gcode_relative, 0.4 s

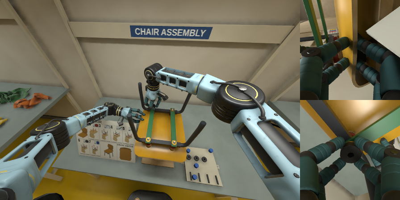R 547 25 1058, 0 0 -100, -79 61 0, 13, tips 19 -15 131, 19 14 131, -19 14 130, -19 -14 130. L 512 88 979, -11 -98 -17, 10 16 -98, 1, tips 19 10 130, 19 -7 130, -19 -7 131, -19 11 130. Base. Camera 137 8 1503, 72 6 -70, 8 -100 0

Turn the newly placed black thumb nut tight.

T1 G91 G1 X-0.6 Y0.6 Z-0.8 A0.1 B0.1 C43.3 S17.9
T1 M100 (thumb) 0.0 1.3 -0.4
T1 M100 (index) 0.0 -0.3 -0.3
T1 M100 (middle) 0.0 -0.6 0.0
T1 M100 (ring) 0.0 1.0 0.2
T2 G91 G1 X0.0 Y0.0 Z0.0 A0.0 B0.0 C0.0 S0.0
